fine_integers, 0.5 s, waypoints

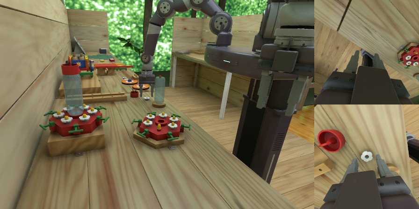R 397 -351 39, -1 0 -100, -99 13 1, 56. L 237 422 267, 0 1 -100, 57 -82 0, 44. Base. Camera 564 735 405, -20 -91 -37, -98 20 4
39728,-35060,3850,20739,-23538,-70,5573,23724,42185,26731,-29922,-9382,-81,4373,0,0,0

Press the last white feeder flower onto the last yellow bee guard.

39461,-35694,1643,20423,-23800,-80,5573,23719,42169,26739,-29924,-9386,-83,4373,10,-4,-2
